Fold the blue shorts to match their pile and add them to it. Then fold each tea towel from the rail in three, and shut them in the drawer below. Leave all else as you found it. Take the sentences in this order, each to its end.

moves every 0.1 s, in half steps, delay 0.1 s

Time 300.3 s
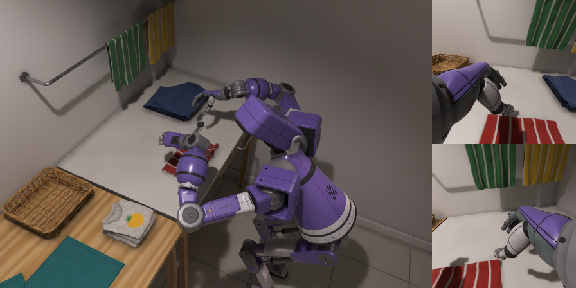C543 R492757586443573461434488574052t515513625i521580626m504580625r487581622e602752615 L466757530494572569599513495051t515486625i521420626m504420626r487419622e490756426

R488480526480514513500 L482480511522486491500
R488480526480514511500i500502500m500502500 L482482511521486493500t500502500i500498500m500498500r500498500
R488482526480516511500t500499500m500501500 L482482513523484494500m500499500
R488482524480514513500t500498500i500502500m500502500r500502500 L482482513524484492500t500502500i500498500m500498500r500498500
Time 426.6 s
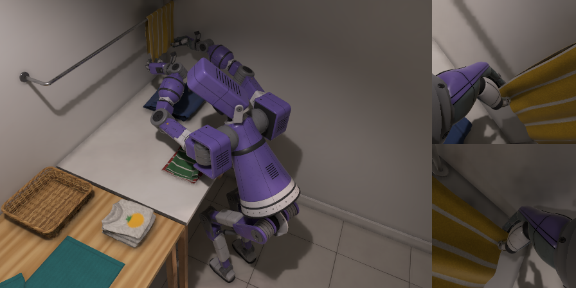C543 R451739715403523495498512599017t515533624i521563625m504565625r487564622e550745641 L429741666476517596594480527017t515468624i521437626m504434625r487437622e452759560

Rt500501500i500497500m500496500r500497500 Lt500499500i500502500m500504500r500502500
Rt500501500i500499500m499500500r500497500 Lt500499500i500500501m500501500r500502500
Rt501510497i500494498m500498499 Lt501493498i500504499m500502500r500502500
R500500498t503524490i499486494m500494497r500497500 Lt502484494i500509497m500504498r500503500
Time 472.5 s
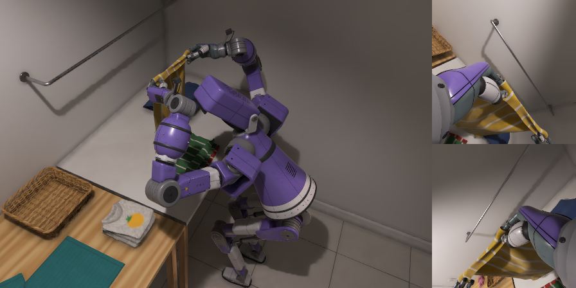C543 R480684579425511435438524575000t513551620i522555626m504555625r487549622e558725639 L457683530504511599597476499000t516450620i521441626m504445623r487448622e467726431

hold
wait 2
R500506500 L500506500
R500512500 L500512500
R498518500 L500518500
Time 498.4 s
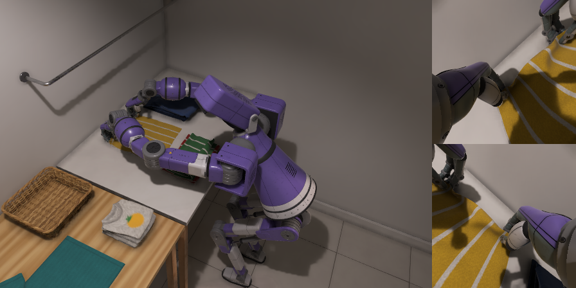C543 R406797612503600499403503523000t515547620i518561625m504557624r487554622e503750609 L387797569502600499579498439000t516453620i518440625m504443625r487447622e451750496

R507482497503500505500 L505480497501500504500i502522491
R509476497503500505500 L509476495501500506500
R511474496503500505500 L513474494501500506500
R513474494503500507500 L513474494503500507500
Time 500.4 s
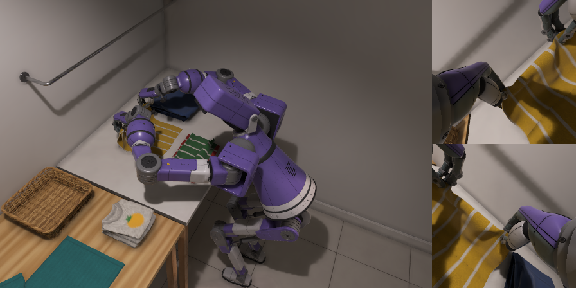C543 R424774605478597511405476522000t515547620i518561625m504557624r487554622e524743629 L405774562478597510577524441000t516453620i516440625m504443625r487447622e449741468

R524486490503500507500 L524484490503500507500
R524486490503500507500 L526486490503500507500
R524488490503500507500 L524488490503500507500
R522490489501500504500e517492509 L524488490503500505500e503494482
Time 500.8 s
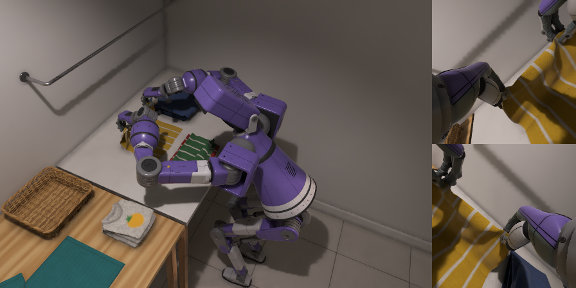C543 R429771603473595513407471522000t515547620i518561625m504557624r487554622e528743632 L410771559472595512576529442000t516453620i516440625m504443625r487447622e450741464

R519492493501500504500 L522490491501500504500e504488486
R517492493 L517494493501500504500
R513494496502500502500 L513496494
R509498497 L509500495
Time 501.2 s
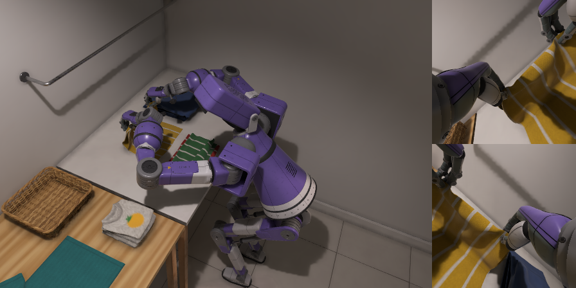C543 R432769602471595514408468521000t515547620i518561625m504557624r487554622e530741633 L413769558470594513575532442000t516453620i516440625m504443625r487447622e451740462

L504498499
hold
hold
hold
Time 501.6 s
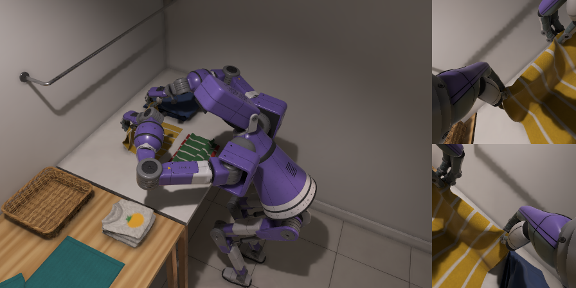C543 R433769601471594514408468521000t515547620i518561625m504557624r487554622e531741633 L414769558470594513575532442000t517453620i516440625m504443625r487447622e451740461

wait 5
R500498500 L500496500500500502500
R500494500502500502500 L500494500
R500490500 L500490500502502502500
R498486502 L498488500
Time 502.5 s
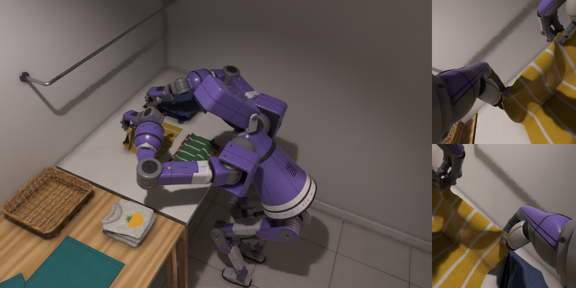C543 R433768601470594515408467521000t515547620i518561625m504557624r487554622e531741633 L414768558469594514574533442000t517453620i516440625m504443625r487447622e451739461

R498486502500498502500 L498486500
R498486502 L498484500502500502500
R500486502502500502500 L498484502
R498486502502500502500 L498486500
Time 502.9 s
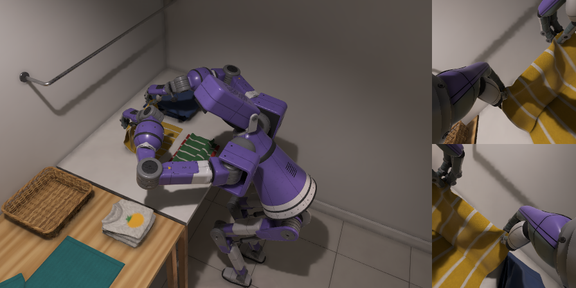C543 R432765602469594515408466520000t515547620i518561625m504557624r487554622e531740633 L414765558468593515574535442000t517453620i516440625m504443625r487447622e451739461

R498490502 L498490500
R500492502500500502500 L498492500502500500500
hold
hold
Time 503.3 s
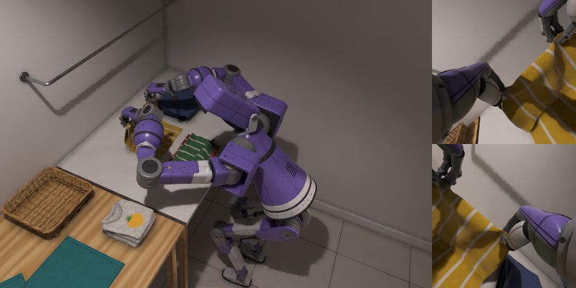C543 R432763602467593515409465520000t515547620i518561625m504557624r487554622e531739633 L413763558467593516573535442000t517453620i516440625m504443625r487447622e451738461

hold
hold
R502502500 L502504500
R502506498 L504506499500500502500
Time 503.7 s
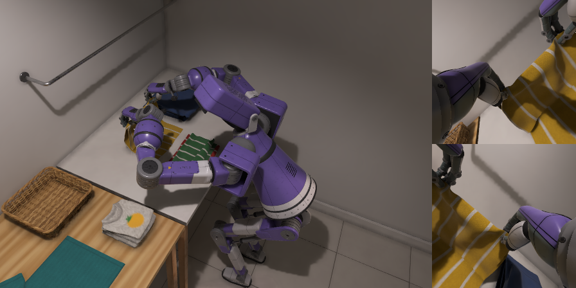C543 R432763602467593515409464520000t515547620i518561625m504557624r487554622e531739633 L413763558467593516573535442000t517453620i516440625m504443625r487447622e451738461

R504510499502500500500 L507510497
R509512497 L507512497
R511514496 L510514498
R513514496500500502500 L515514496502500502500
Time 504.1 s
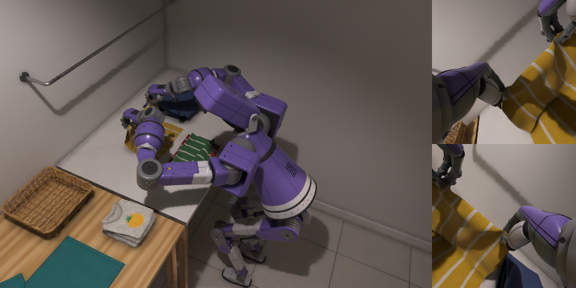C543 R433765601467593516409464520000t515547620i518561625m504557624r487554622e532741634 L415765557467593516573536442000t517453620i516440625m504443625r487447622e451740460

R517512495 L517512493
R520510491502500502500 L520510491
R522508489 L522508491500498502500
R524508490 L524508492
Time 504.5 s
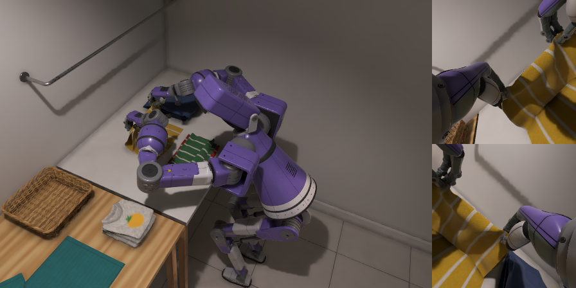C543 R437767600465592517409462520000t515547620i518561625m504557624r487554622e534742635 L419767556465592516573538443000t517453620i516440625m504443625r487447622e451741458

R524508492 L522508491e502500488
R522510489500500502500e511500506 L522510491e502498486
R522510489 L522512489502500502500e504500490
R520510491 L522510491e503502492
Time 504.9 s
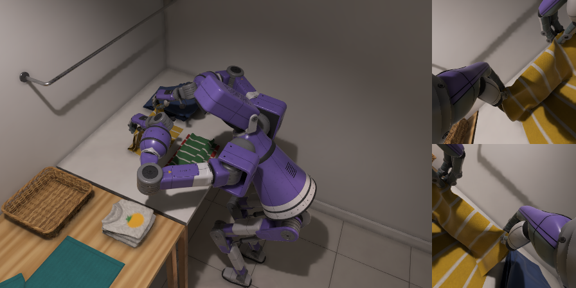C543 R442769598464592517410461520000t515547620i518561625m504557624r487554622e536743636 L423769554464592516573538443000t517453620i516440625m504443625r487447622e452741456

R520514491502500500500 L522514491e502510490
R519518493 L519518493e501508494
R517518493 L517516493500500502500
R517516493500500502500 L517514493
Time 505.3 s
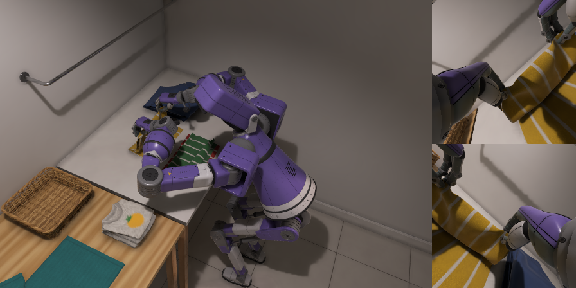C543 R446773596464592518410461519000t515547620i518561625m504557624r487554622e539744637 L428773552463591517572540443000t517453620i516440625m504443625r487447622e452743454

R517516493 L517516493
R517516493 L515518492
R515518492 L515520492
R515520494502500500500 L515520492502500500500
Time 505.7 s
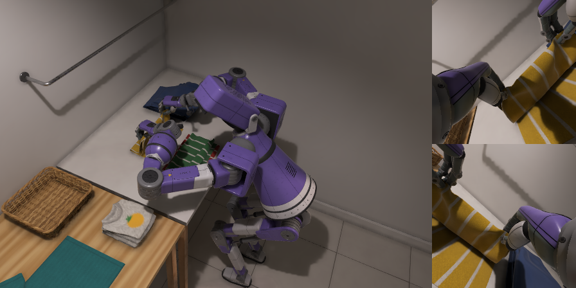C543 R450776594463591517410460519000t515547620i518561625m504557624r487554622e540746638 L431776550463591517572540443000t517453620i516440625m504443625r487447622e453745453

R515520494 L515520494
R515520494 L515520494500500502500
R515520492500500502500 L515520494
R513522494 L515522494
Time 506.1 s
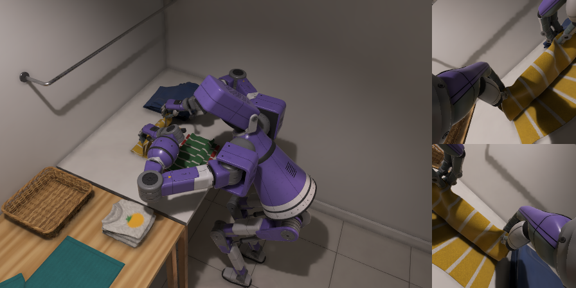C543 R453780593462591518411459519000t515547620i518561625m504557624r487554622e542749639 L435780549462591517571541443000t517453620i516440625m504443625r487447622e453748452

R513522494 L513522494
R513520494 L513520494
R513520494 L513520494
R513522494 L513522494
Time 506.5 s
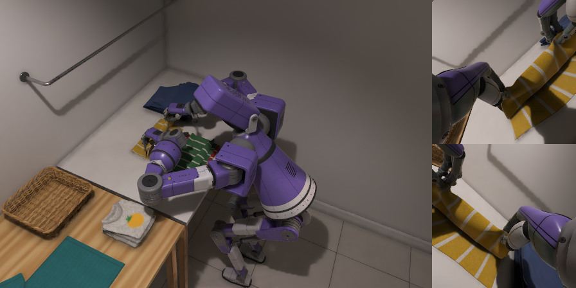C543 R456785591462591518411459519000t515547620i518561625m504557624r487554622e543752639 L437785548462591517571541443000t517453620i516440625m504443625r487447622e453750452

R513522496 L513522494
R513522496 L511522496
R511520496 L511520496e500506498
R511520496 L511520496e500504498
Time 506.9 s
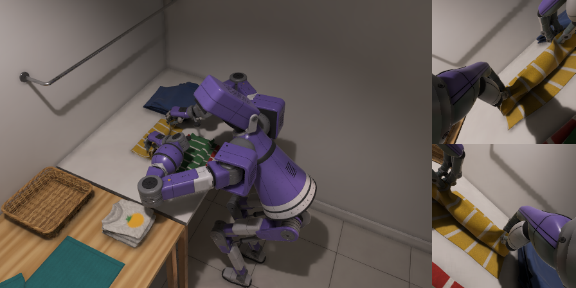C543 R458789591462591518411459519000t515547620i518561625m504557624r487554622e544754639 L440789547462591517572541443000t517453620i516440625m504443625r487447622e453753451

R509518495 L509516495
R507514497 L507514497
R504510499 L504512499
R504508499e502496502 L504508499
